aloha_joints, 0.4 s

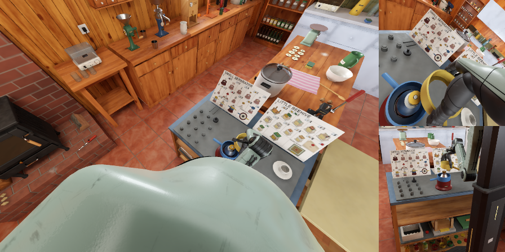R joints 20 2 124 12 -90 -16, 533 -99 223, 0 0 -100, 100 0 0, 115, tips 18 -15 146, 27 128 146, 5 127 150, -16 123 146. Torso joints 786. Base. Camera 89 34 941, 45 26 -85, 50 -87 0
[0.346, 0.030, 2.160, 0.208, -1.570, -0.284, 1.00, 0.018, -0.015, 0.146, 0.027, 0.128, 0.146, 0.005, 0.127, 0.150, -0.016, 0.123, 0.146, 0.786, 0.000, 0.000, 0.000]

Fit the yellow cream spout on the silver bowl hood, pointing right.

[0.404, 0.040, 2.146, 0.412, -1.657, -0.566, 0.95, 0.017, -0.002, 0.149, 0.027, 0.120, 0.149, 0.005, 0.118, 0.151, -0.016, 0.121, 0.146, 0.786, 0.000, 0.000, 0.000]
